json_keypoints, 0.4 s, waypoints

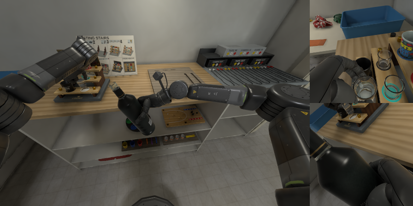R 451 27 75, -51 68 -53, 86 44 -27, 58, tips 12 12 124, 20 84 125, 4 85 126, -13 89 122, -28 99 105. L 715 317 129, 49 10 -86, 20 -98 0, 39, tips 15 -19 124, 24 -74 125, 6 -72 125, -11 -43 56, -22 -42 51. Base. Head -9 34. Camera 148 -13 419, 73 -12 -67, -15 -99 2
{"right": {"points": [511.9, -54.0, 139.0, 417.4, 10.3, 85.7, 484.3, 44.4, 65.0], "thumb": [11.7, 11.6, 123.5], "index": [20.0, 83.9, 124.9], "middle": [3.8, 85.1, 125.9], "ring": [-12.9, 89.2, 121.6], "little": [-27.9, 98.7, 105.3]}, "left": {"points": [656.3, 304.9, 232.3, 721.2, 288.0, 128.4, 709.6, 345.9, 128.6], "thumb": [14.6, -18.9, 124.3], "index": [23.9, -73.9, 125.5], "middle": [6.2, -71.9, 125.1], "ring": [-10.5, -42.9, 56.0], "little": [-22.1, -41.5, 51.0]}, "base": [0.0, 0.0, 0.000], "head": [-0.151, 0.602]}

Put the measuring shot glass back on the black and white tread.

{"right": {"points": [511.8, -53.6, 141.6, 423.5, 13.4, 85.6, 478.4, 41.1, 68.6], "thumb": [17.5, 48.3, 115.0], "index": [20.1, 60.8, 122.1], "middle": [4.7, 71.9, 123.8], "ring": [-12.1, 84.7, 120.8], "little": [-27.9, 99.3, 105.2]}, "left": {"points": [655.6, 305.0, 227.1, 719.2, 295.2, 123.3, 710.6, 339.0, 123.5], "thumb": [16.4, -37.8, 120.3], "index": [22.7, -63.4, 123.5], "middle": [6.3, -64.4, 122.3], "ring": [-10.3, -42.8, 55.8], "little": [-21.7, -41.5, 51.0]}, "base": [-0.5, -0.8, 0.000], "head": [-0.152, 0.600]}
